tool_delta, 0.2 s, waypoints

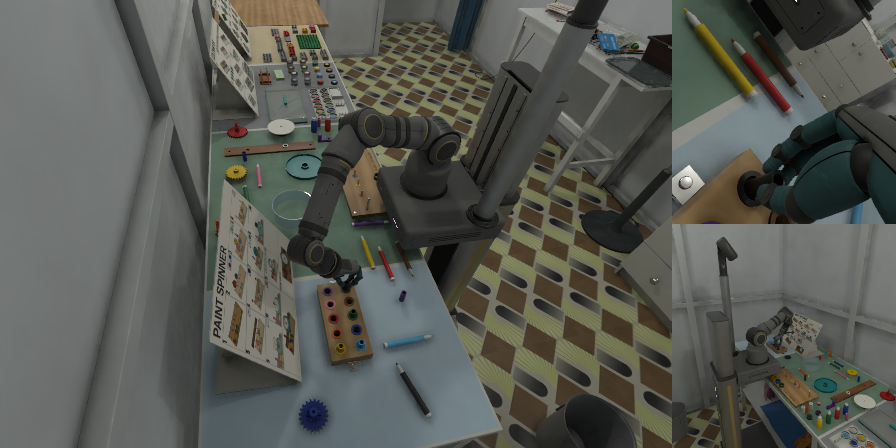R 66 799 514, 3 100 -3, 94 -2 33, 7, tips 13 29 104, 20 49 105, 5 49 105. Base. Camera 858, 4 74 67, 100 -5 0

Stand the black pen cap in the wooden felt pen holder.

R501500512500500500493t500508497i499496498m500494497 B500500500
